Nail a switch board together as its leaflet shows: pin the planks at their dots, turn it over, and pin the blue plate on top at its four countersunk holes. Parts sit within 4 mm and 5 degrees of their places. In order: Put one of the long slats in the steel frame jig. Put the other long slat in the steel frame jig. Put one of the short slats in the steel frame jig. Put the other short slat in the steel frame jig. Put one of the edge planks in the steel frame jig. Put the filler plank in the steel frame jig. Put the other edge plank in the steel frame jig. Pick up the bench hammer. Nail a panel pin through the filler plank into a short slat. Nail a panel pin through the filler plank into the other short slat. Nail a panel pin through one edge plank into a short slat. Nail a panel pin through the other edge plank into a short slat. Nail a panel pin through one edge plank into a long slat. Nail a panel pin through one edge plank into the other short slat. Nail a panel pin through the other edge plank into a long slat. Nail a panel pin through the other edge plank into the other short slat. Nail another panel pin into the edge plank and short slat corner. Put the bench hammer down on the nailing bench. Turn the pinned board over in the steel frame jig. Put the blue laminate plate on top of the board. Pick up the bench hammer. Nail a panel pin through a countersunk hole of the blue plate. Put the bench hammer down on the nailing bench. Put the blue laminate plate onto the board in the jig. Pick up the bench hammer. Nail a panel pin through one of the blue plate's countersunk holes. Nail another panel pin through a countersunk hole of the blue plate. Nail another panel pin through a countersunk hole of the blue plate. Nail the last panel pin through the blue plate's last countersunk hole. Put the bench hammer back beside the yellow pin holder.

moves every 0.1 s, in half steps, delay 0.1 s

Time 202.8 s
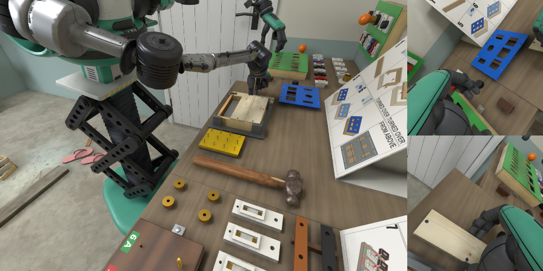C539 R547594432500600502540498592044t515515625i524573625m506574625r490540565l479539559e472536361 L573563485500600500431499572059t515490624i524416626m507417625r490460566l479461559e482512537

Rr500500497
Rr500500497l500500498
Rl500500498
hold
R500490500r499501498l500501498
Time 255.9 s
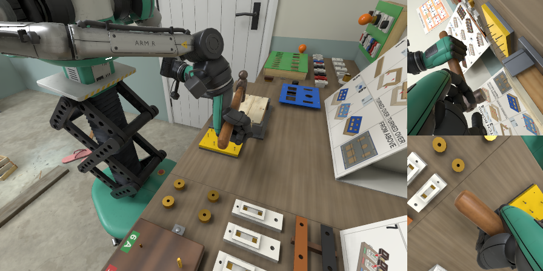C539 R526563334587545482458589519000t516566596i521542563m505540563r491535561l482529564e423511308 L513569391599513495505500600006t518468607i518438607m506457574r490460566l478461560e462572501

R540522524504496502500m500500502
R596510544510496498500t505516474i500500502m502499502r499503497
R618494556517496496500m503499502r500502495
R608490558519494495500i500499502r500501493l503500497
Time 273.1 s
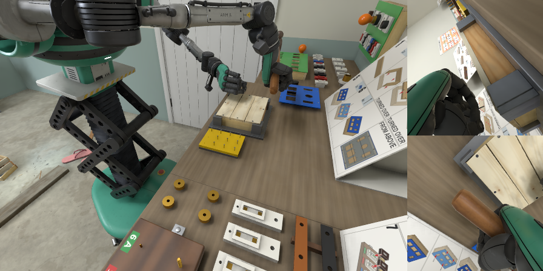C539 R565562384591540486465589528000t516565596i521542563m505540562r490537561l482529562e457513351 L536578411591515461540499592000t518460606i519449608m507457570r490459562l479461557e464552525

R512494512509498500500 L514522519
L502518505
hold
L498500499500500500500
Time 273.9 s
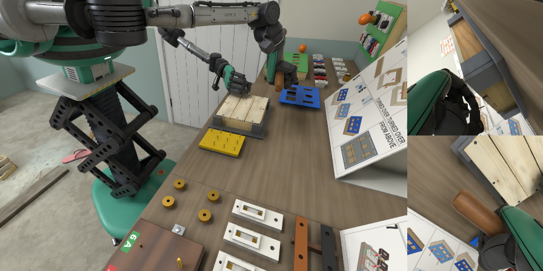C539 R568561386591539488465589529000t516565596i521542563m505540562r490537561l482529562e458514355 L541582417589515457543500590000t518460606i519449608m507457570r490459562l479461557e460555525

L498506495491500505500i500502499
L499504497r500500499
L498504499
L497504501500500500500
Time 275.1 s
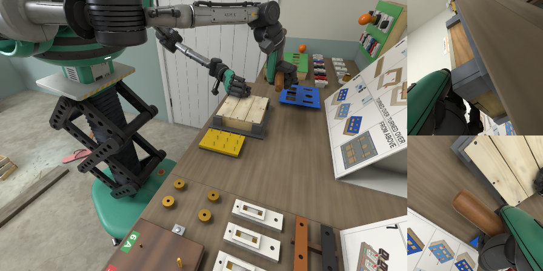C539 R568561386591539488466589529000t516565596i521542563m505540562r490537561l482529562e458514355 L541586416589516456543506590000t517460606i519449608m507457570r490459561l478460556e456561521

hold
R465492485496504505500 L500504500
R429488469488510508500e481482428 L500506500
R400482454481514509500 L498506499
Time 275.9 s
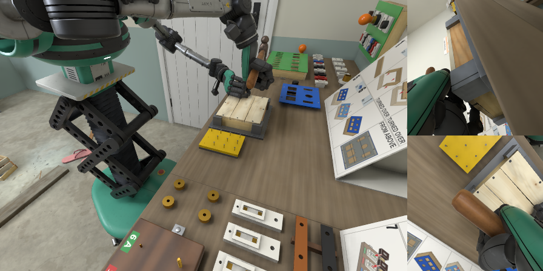C539 R545558376586541471462591516000t516565596i521542563m505540562r490537561l482529562e451507338 L541586416589516456543506590000t517460606i519449608m507457570r490459561l478460556e456561521

R482514490
R491604490
R488670484e503574499
R494554493m500500501r500501498
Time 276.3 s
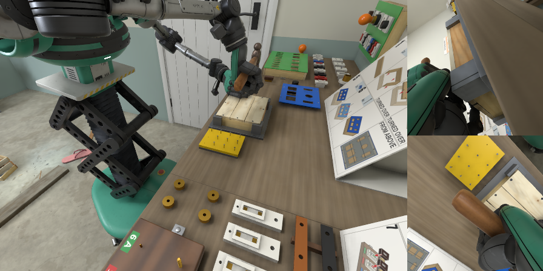C539 R540564373585541466461591512000t516565596i521542563m505540562r490537561l482529562e450509335 L541586416589516456543506590000t517460606i519448608m507457570r490459561l478460556e456561521

R508376512m500500502r500503496
R507358514m501500502
R508446512508498501500i500499500m502499502r499502494
R547508518516494498500m503499503r499501493
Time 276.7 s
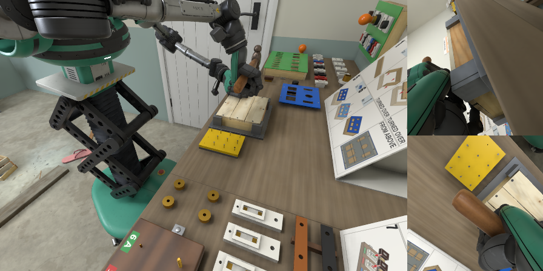C539 R540559373585541466461591512000t516565596i521542563m504540563r491537562l483530563e450506335 L540586416589516456543506590000t517460606i519448608m507457570r490459561l478460556e456561521

R592506538526488492500r498501492l502500498
R613502551531486489500m503498504
R607502551531484489500
R586500542527486492500
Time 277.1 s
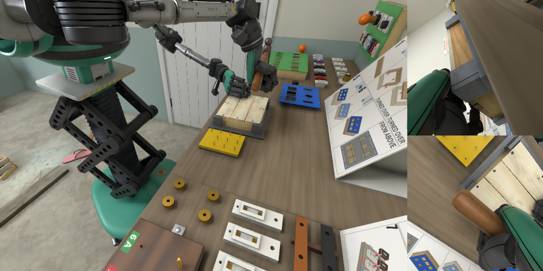C539 R554561379588542476462590520000t516565596i521542563m505540562r490537561l482530563e454511344 L541586416589516456543506590000t517460606i519449608m507457570r490459561l478460556e456561521

R562498529522490494500
R532496516515494496500
hold
hold
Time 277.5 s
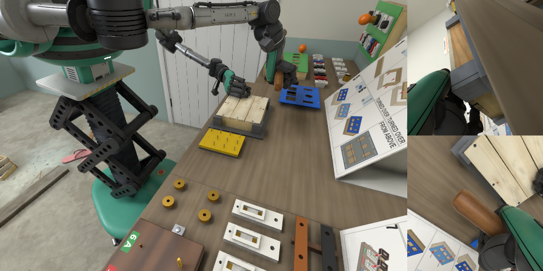C539 R568561386590540487464589528000t516565596i521542563m505540562r490537561l482530563e458515357 L541586416589516456543506590000t517460606i519448608m507457570r490459561l478460556e456561521

R500496500
hold
hold
R466494487497504503500
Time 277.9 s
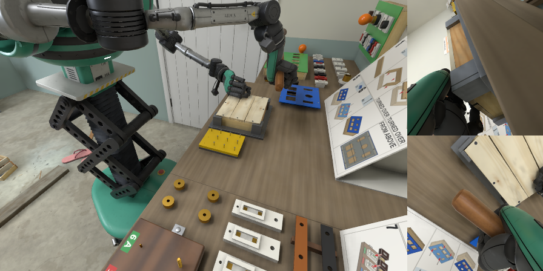C539 R568561386591540488465589528000t516565596i521542563m505540562r490537561l482530563e458515356 L541586416589516456543506590000t517460606i519448608m507457570r490459561l478460556e456561521

R431490472489508506500e483470429
R403486458483512510500e474460414
R396482454482514512500
R403486458482512512500
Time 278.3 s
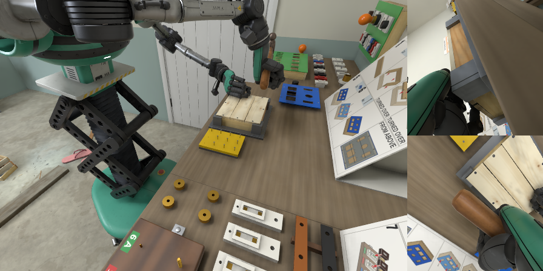C539 R554559380589541478463591520000t516565596i521542563m505540562r490537561l482530563e455510345 L541586416589516456543506590000t517460606i519448608m507457570r490459561l478460556e456561521

R425486467487510510500
R458492482495508507500
R482514490
R490604483
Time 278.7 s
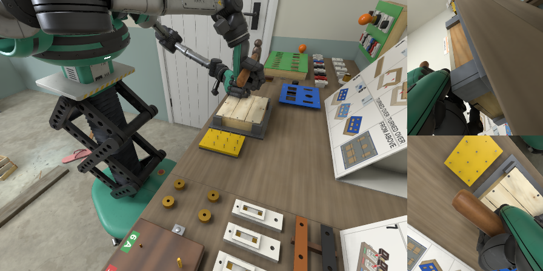C539 R541558374585542468460591512000t516565596i521542563m505540562r490537561l482530563e450506336 L541586416589516456543506590000t517460606i519448608m507457570r490459561l478460556e456561521

R485672474e496576489
R493556490i500500501m500500501r500501498
R510376517m500500502r500502496
R511354525
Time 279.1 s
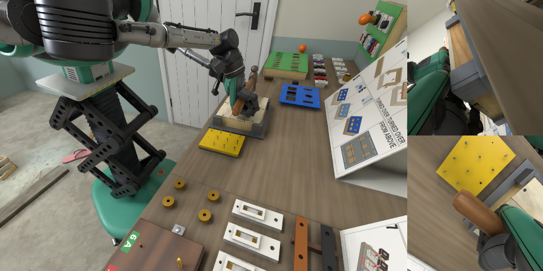C539 R540572371585542468460591513000t516565596i521542563m505540562r490537561l482530563e450514335 L541586416589516456543506590000t517460606i519449608m507457570r490459561l478460556e456561521

R511442516506498501500m502499502r500502494
R546508520514494497500m503498503r500501493
R591508536526488492500i500499500r500501492
R610502548533484490500m503497504r499501492
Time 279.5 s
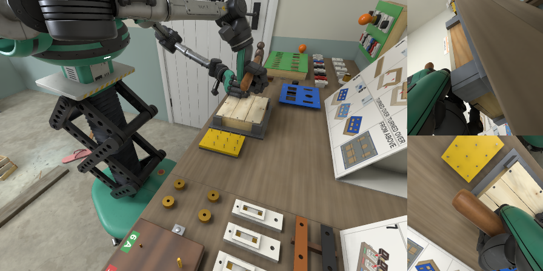C539 R547561376586542472461591515000t516565596i521542563m505540562r491537561l483530563e451508338 L540586416589516456543506590000t517460606i519449608m507457570r490459561l478460556e456561521

R605500548531484489500
R585500539526486492500
R560500528520490494500
R533498514515494496500
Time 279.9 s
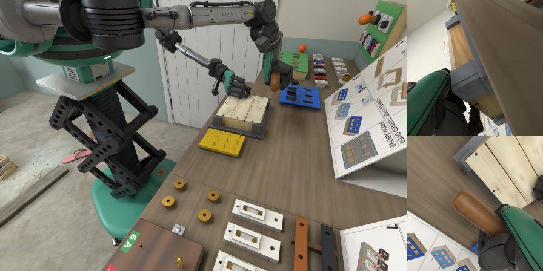C539 R566562385590541487463589526000t516565596i521542563m505540562r490537561l482530563e457515353 L540586416589516456543506590000t517460606i519448608m507457570r490459561l478460556e456561521

hold
hold
hold
hold
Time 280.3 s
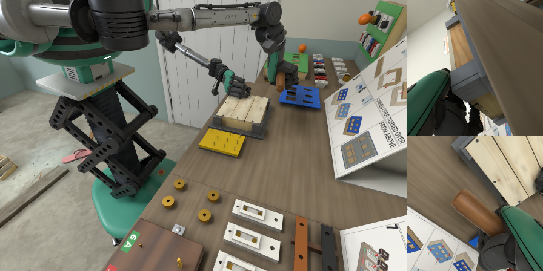C539 R569562386591540489465589528000t516565596i521542563m505540562r490537561l482530563e458516357 L540586416589516456543506590000t517460606i519449608m507457570r490459561l478460556e456561521

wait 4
Li500501499
Lt500499500i500501500
Lt500501500i500499500
Lt500502500i500498500
Lt500503500i499497500
Lt500504500i499496500
R500498500 Lt501509501i499489500m500500502r500500502l500500501
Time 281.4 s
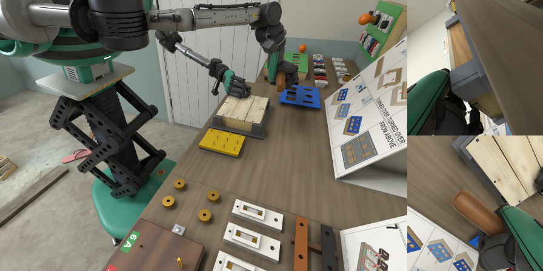C539 R569562387591539489465589528000t516565596i521542563m505540562r490537561l482530563e458516357 L541586416589516456543506590000t516462606i519447608m507457570r490459561l478460556e456561521

Lt501507501i499488500l500500502
Lt501503500i499490500m500500502r500500502l500501503
Li499494500m500500502r500500502
Lm500500503
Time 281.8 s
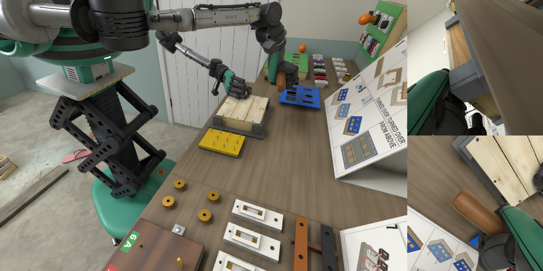C539 R569562386591539489465589528000t516565596i521542563m505540562r490537561l482530563e458516357 L541586416588516456543506590008t518468607i518435607m507457572r490459564l478461558e456561521

Li500499501r500500502l501500501
L498498499i500501501r500501501
L498494499i500503501r500501501
L489488504i500503500
L470482513499498497500i501503500
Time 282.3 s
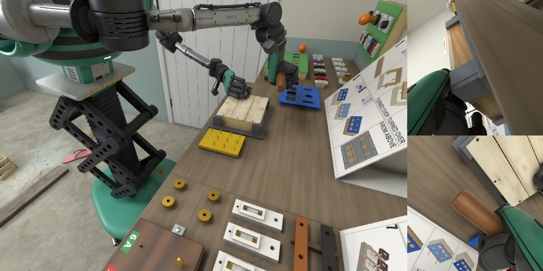C539 R569562386591539489465589528000t516565596i521542563m505540562r490537561l482530563e458516357 L540586416588517456543506590007t518468606i517434608m507457574r490460566l479461560e456561521

L459474524501490498500
L460464531503478497500i500502500
L469454532504470495500
R497498501 L475452533505466493500
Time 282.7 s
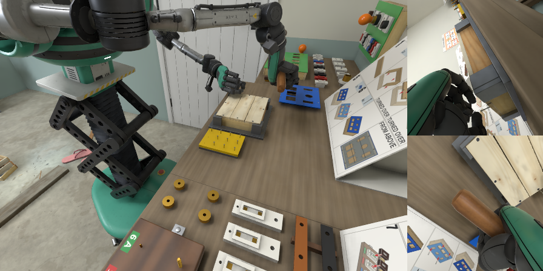C539 R569562386591539489465589528000t516565596i521542563m505540562r490537561l482530563e458516357 L534581420591516463537505593006t518468606i518437608m507457574r490460566l479461560e451557527

L478454530504466495500
L480460526504470495500
L484468521502474496500e500484511
L488476517502480496500e501490507
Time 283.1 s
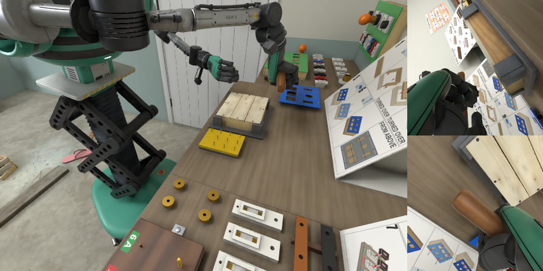C539 R569562386591539489465589528000t516565596i521542563m505540562r490537561l482530563e458516357 L530572427598514485515501599005t518468606i518438608m507457574r490460566l479461560e449551532

L493482510501488498500e501496503
hold
hold
hold
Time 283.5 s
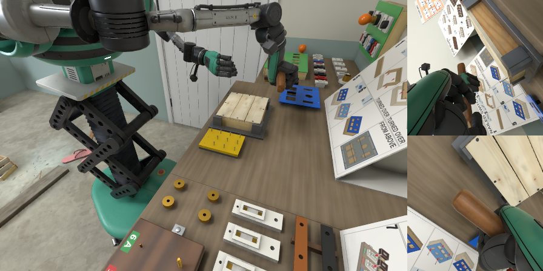C539 R569562387591539489465589528000t516565596i521542563m505540562r490537561l482530563e458516357 L529569430599513494506500600005t518468606i518438608m507457574r490460566l479461560e449549533

R458484491498506504500e493478456
R417470479492512508500
R385458469486518511500
R377458466484520512500
